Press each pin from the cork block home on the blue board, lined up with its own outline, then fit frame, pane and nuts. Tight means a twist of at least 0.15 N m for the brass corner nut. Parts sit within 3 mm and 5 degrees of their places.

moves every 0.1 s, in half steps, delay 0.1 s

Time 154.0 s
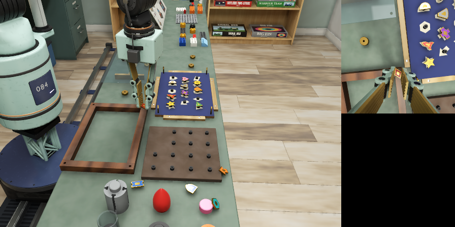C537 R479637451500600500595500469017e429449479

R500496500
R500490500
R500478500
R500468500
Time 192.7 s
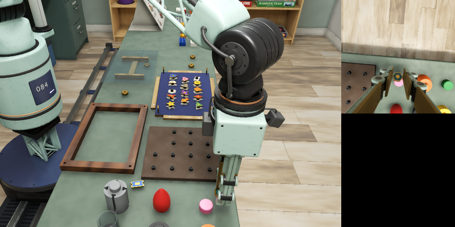C537 R531632354500600500490500401028e449507429

R465464540
R442480563500504500500
R424490581502506501500
R417494589503506503500
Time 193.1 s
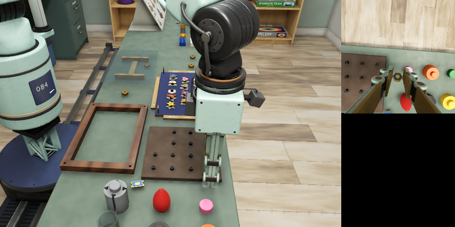C537 R520626366502600498487498401028e441486438

R412498594503508503500
R412498594505508504500
R415498593505508504500
R415502593507508505500
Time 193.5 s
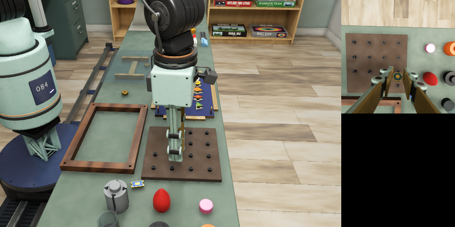C537 R501626386502600498481498402028e430467449

R415500593505510504500
R416500591505510504500
R415498593504510506500
R415500593504510506500
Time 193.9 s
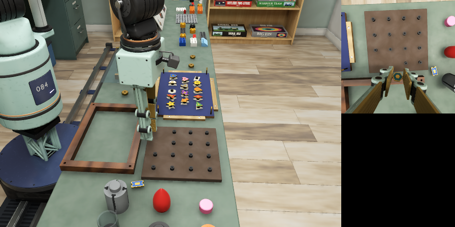C537 R482626406502600498474498403028e421453459

R415500593505510504500
R416500591505508504500
R415500593505508504500
R415502593505508504500
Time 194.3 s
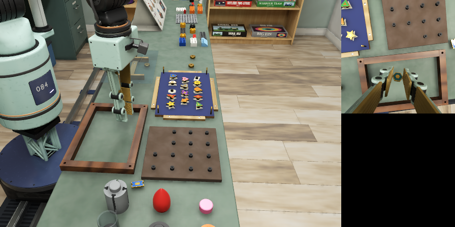C537 R463626427502600498467498405028e412443470

R416500591505508504500
R418500590505508504500
R424504581505506504500
R436510567505504504500
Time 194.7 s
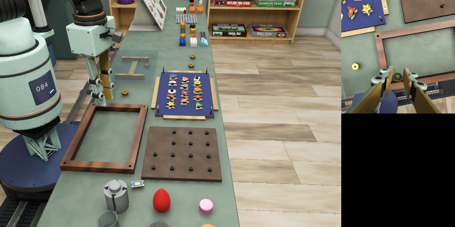C537 R444627446502600498462499407028e404435479

R461518543
R483520521
R495516507503500503500
hold
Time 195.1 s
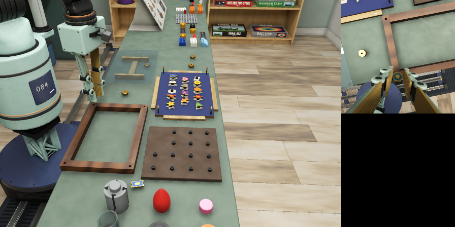C537 R438630453500600500461500408028e404435479

hold
hold
R500510500
R502520501
R503524499
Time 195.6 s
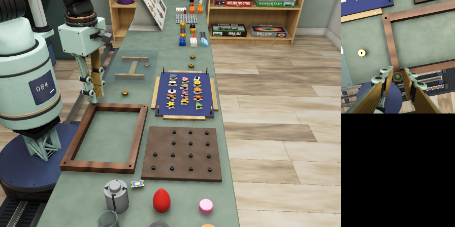C537 R438632453500600500461500408028e406437478

R501520498
R500514500
R500510500
R500506500
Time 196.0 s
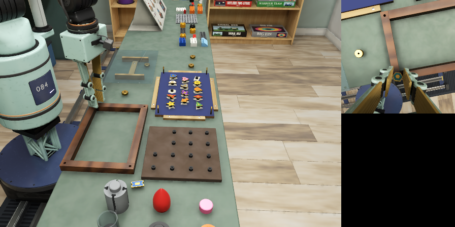C537 R439636452500600500461500408028e409439475

R500502500500500500513
hold
hold
hold
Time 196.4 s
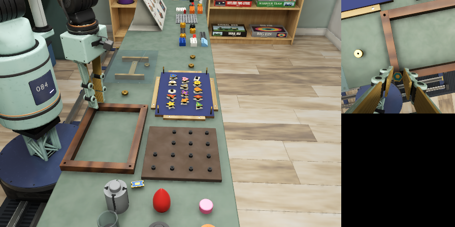C537 R439636452500600500461500408039e410439475

hold
hold
R500496500
R500488500
R500478500
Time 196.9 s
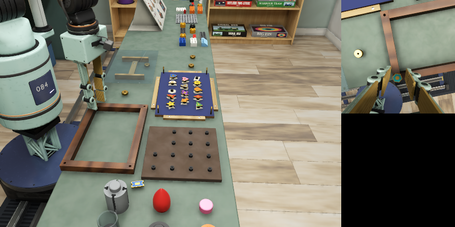C537 R439635452500600500461500408041e409438476

R499472502500498500500
R495472502500488500500
R492476503500476500500
R490486504500460500500
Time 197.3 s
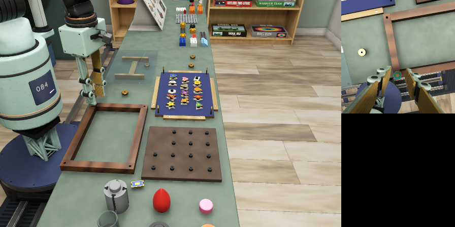C537 R438630453500600499467500406041e403435480

R489492506500450500493
R489498506500448500500
R490500504502454501500
R493500501502472501500
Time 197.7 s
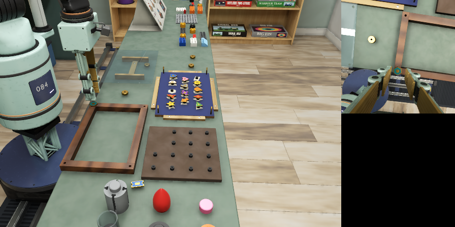C537 R435628454501600500503499400034e401433481

hold
hold
hold
R500514500500500500500
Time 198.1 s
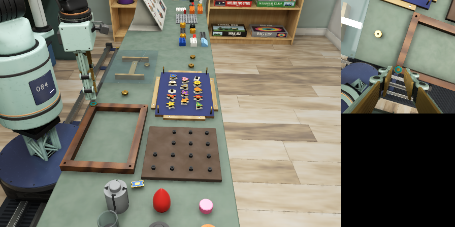C537 R435628454500600500511500401034e401433481

R500528500500498500500
R503534499
R500530500500498500500
R500526500
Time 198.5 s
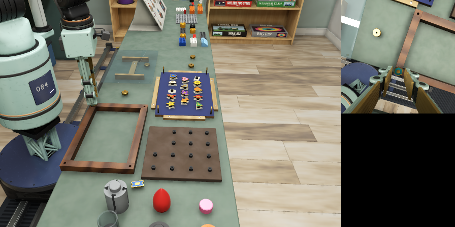C537 R435635454500600500513500401034e407437476

R500518500
R500508500
hold
R500500500501500498466
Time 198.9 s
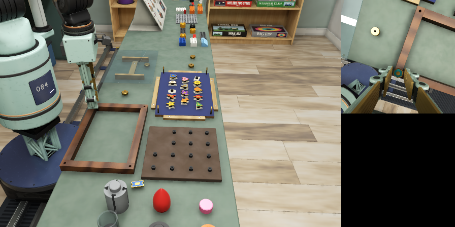C537 R435637454500600500513500401034e409439475

hold
R500500500500500500500
hold
hold
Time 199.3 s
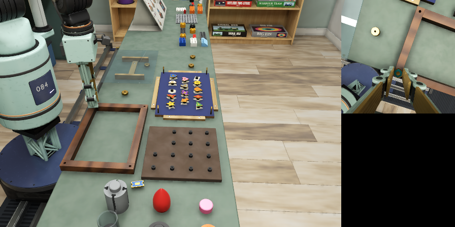C537 R435637454501600500513500401025e409439474

hold
hold
R498492499
R498484499
R500474500
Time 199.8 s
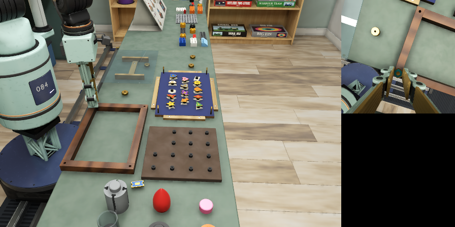C537 R435636454501600501513500401024e407438476

R502468501
R499468502
R500476500
hold
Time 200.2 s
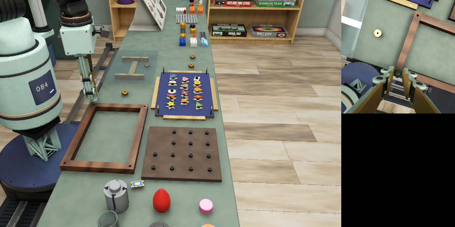C537 R435629454501600500513500401024e402434480

hold
hold
R500498500
R502498501
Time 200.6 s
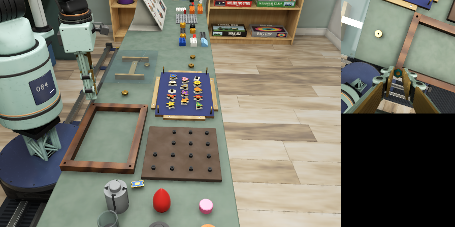C537 R435629454501600501513500401024e401434480

R513492505500496500500
R532486511500490500500
R560488522500476500500
R587496531500458500500
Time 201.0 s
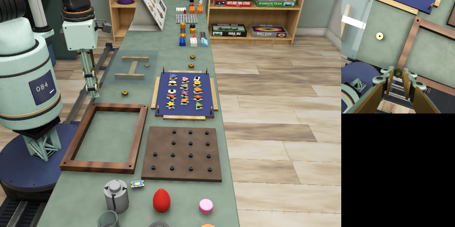C537 R440626456501600500519500402024e403433484

R602500537500444500500
R604500537501438498500
R601500539501434496500
R599500538501432496500
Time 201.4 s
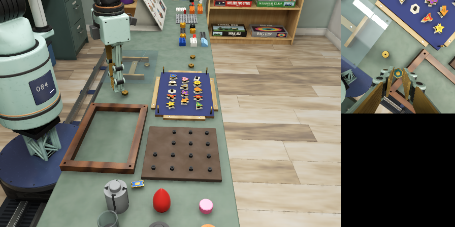C537 R461626464498600499558500418024e416437491

R597500537501434496500
R598500535501434496500
R602502537503432497500
R605502538503434497500
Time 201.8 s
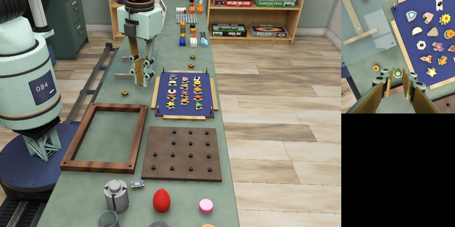C537 R483626472498600498590501457024e427442497

R598512535501444496500
R583520529501458496500
R551528518502476494500
R519530506502490494500
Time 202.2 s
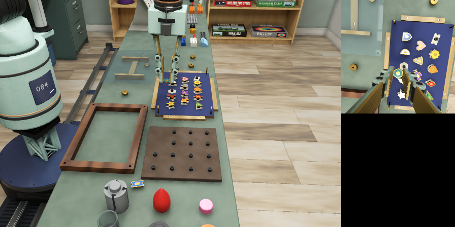C537 R502629479497600498600502494024e438450500

R504520501
hold
R498500499
hold
